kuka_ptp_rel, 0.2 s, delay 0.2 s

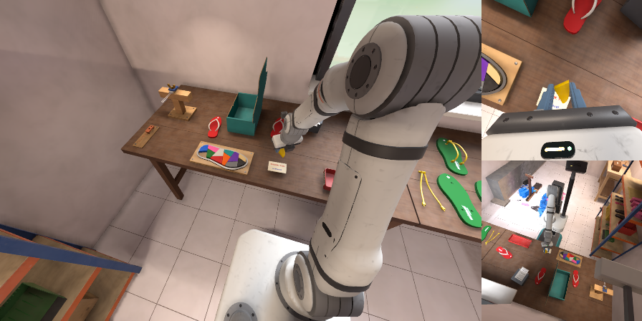R joints -16 21 124 -1 15 -14, 536 139 97, 32 9 -94, 50 -86 9, 30. Torso joints 442. Base. Camera -6 171 685, 58 17 -80, 28 -96 0

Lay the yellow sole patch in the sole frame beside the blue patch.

PTP_REL {A1 -4.56, A2 0.45, A3 -1.09, A4 -1.44, A5 -0.44, A6 18.84}
GRIP(27.4)
